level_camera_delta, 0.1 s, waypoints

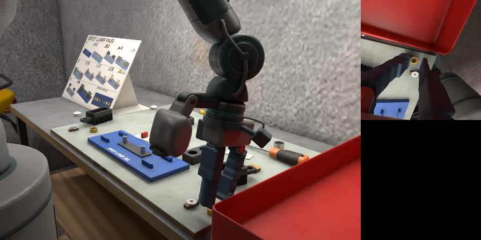R 51 311 526, -15 98 -14, -76 -21 -62, 25. Base. Camera 362, 0 30 95, 100 0 0

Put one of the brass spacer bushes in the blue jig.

R499508502500502500500 B500500500
